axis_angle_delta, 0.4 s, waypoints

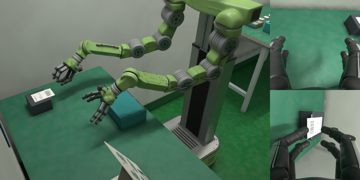R 801 -321 937, 84 13 -53, 52 8 85, 26, tips 18 -21 147, 18 21 147, -18 21 146, -18 -21 146. L 770 24 957, 76 -25 -60, -20 -97 14, 126, tips 18 75 147, 18 -74 147, -18 -74 146, -18 74 147. Base. Camera 1136 931 1830, -45 -65 -62, -83 56 1

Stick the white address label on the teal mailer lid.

right position: 1.4 -0.1 -4.7; rotation: 0.15 -0.99 0.01 24.6; gripper: 2.6; thumb: 0.0 0.0 0.0; index: 0.0 0.0 0.0; middle: 0.0 0.0 0.0; ring: 0.0 0.0 0.0
left position: -0.1 0.0 0.1; thumb: 0.0 0.0 0.0; index: 0.0 0.0 0.0; middle: 0.0 0.0 0.0; ring: 0.0 0.0 0.0
base: 0.0 0.0 0.0
